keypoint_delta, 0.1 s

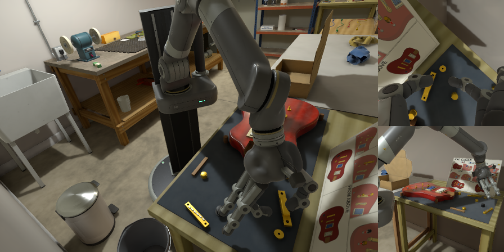R 154 450 273, 14 94 -30, -99 10 -12, 32, tips 0 -29 158, 30 124 157, 0 26 160, -30 122 159. Base. Camera 1386, -7 58 81, 99 11 0

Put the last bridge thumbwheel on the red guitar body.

R497522493504499493494502501t500500500i500500500m500500500r500503497 B500500500
